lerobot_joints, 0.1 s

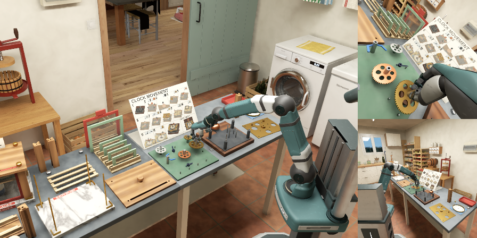R joints 38 21 103 20 0, 532 -346 88, 0 0 -100, 79 -61 0, 5, tips 16 36 124, 21 56 125, 4 56 126. Torso joints 471. Base. Camera 703 1196 1186, -4 -85 -53, -100 2 3
{"j1.pos": 37.7, "j2.pos": 20.6, "j3.pos": 102.7, "j4.pos": 19.7, "j5.pos": -0.3, "grip.pos": 5, "thumb_x.pos": 15.8, "thumb_y.pos": 36.3, "thumb_z.pos": 124.4, "index_x.pos": 21.0, "index_y.pos": 56.5, "index_z.pos": 125.5, "middle_x.pos": 4.2, "middle_y.pos": 56.3, "middle_z.pos": 125.8, "t1.pos": 471.4, "forward.pos": 0.0, "left.pos": 0.0, "turn_left.pos": 0.0}

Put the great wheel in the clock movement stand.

{"j1.pos": 41.2, "j2.pos": 15.6, "j3.pos": 106.2, "j4.pos": 21.2, "j5.pos": -0.3, "grip.pos": 0, "thumb_x.pos": 16.3, "thumb_y.pos": 44.7, "thumb_z.pos": 121.7, "index_x.pos": 20.5, "index_y.pos": 51.1, "index_z.pos": 123.6, "middle_x.pos": 4.5, "middle_y.pos": 52.9, "middle_z.pos": 124.4, "t1.pos": 471.4, "forward.pos": 0.0, "left.pos": 0.0, "turn_left.pos": 0.0}
